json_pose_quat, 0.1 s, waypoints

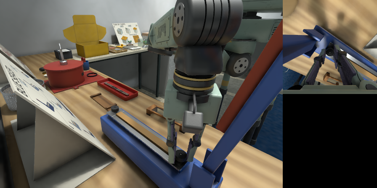R 766 142 909, 0 0 -100, 59 -81 0, 23. Base. Camera 979 268 1161, -57 -69 -46, -77 64 0
{"arm": {"position": [0.766, 0.142, 0.909], "rotation": [0.001, 0.951, 0.310, 0.001], "gripper": 0.023}, "base": [0.000, 0.000, 0.000]}

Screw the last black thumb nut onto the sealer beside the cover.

{"arm": {"position": [0.765, 0.141, 0.910], "rotation": [0.000, 0.999, 0.047, 0.001], "gripper": 0.013}}
